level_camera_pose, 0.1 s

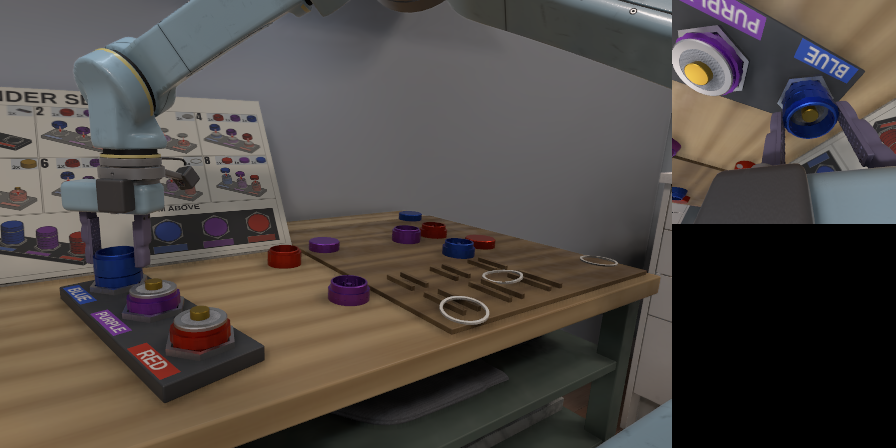R -231 152 496, 0 100 -1, -99 0 14, 51. Base. Camera 206, 1 21 98, 100 -2 0
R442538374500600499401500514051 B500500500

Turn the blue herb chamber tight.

R441538372500600498416501554042
